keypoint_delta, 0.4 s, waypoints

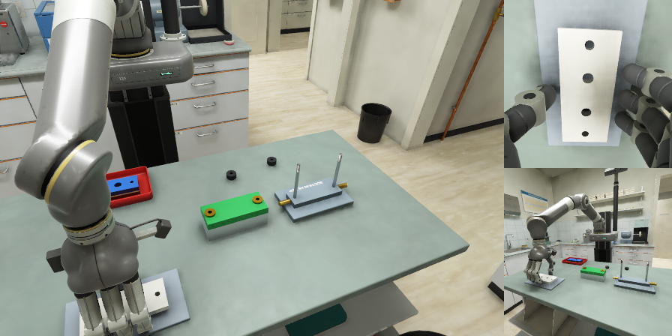R -212 507 293, 1 100 -2, 38 -3 -92, 68, tips 0 -47 176, 30 44 178, 0 44 178, -30 44 178. Base. Camera 545, 1 60 80, 100 -2 0

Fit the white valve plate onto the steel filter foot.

R500505500509500479491501521t500518498i500489499m500489498r500489499 B500500500
